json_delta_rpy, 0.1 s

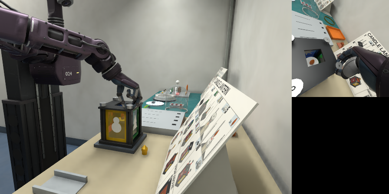R 461 -152 134, 1 5 -100, 82 57 4, 16, tips 11 25 103, 21 54 105, 5 54 105, -9 36 47, -18 35 43. Base. Camera 691 -719 287, -28 94 -20, 96 29 2

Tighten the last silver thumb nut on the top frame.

{"arm": {"position": {"x": -0.2, "y": -0.1, "z": 1.1}, "rotation": {"roll": 0.1, "pitch": -0.2, "yaw": -0.9}, "grip": 0.02}}
